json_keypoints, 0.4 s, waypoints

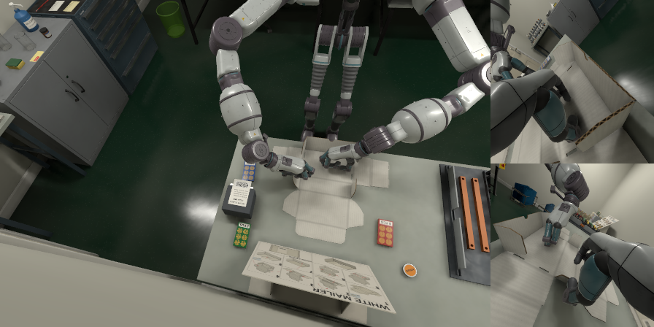R 797 -111 57, 0 25 -97, 1 97 25, 23, tips 24 29 130, 25 91 135, 9 54 93. L 706 40 1, 24 -1 -97, 1 100 -1, 22, tips 24 -28 132, 25 -87 132, 8 -54 91. Base. Camera 1284 -101 1094, -43 -21 -88, -24 96 -12
{"right": {"points": [796.6, -141.6, 173.1, 796.8, -132.1, 51.5, 797.5, -90.1, 62.5], "thumb": [24.4, 28.8, 129.6], "index": [24.7, 90.8, 135.0], "middle": [8.5, 54.4, 93.1]}, "left": {"points": [676.9, 41.2, 117.8, 706.5, 61.2, 1.3, 706.0, 19.0, 1.6], "thumb": [23.8, -28.2, 131.7], "index": [25.4, -87.4, 132.2], "middle": [8.4, -54.4, 91.2]}, "base": [0.0, 0.0, 0.000]}

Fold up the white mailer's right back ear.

{"right": {"points": [799.7, -73.5, 153.5, 798.3, -69.1, 31.5, 798.7, -25.5, 41.3], "thumb": [23.5, 26.8, 133.1], "index": [24.7, 90.8, 134.9], "middle": [8.6, 54.4, 93.2]}, "left": {"points": [676.0, 43.0, 102.6, 705.4, 64.5, -13.9, 704.6, 20.1, -13.8], "thumb": [24.4, -27.1, 133.6], "index": [25.3, -89.7, 135.2], "middle": [8.4, -54.4, 90.4]}, "base": [-0.1, 0.2, 0.001]}
